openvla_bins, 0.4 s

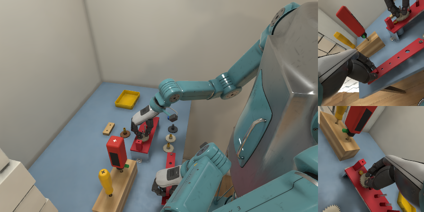R -64 115 764, 0 77 63, -99 6 -8, 6, tips 14 35 124, 23 56 125, 6 57 125. L 28 272 604, 0 78 63, 100 4 -6, 7, tips 15 -36 125, 24 -57 126, 6 -59 124. Base. Camera 657, 0 -77 -63

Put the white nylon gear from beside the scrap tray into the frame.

128 129 129 128 128 128 29 128 119 131 129 132 129 128 135 130 128 128 128 128 128 128 0 128 128 128 128 128 128 128 128 128 128 128 128
